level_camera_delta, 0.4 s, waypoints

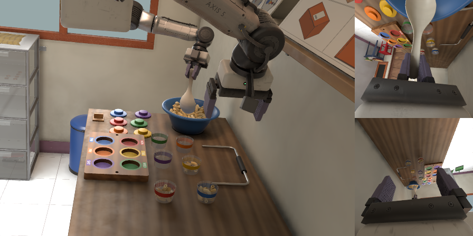R 153 302 796, -5 95 31, -99 0 -16, 94. L 122 505 1669, -23 82 -52, 92 1 -39, 18. Base. Camera 775, 5 39 92, 99 -13 0

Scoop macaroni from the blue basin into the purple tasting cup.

R500500500499501500500 L493554485513500494482
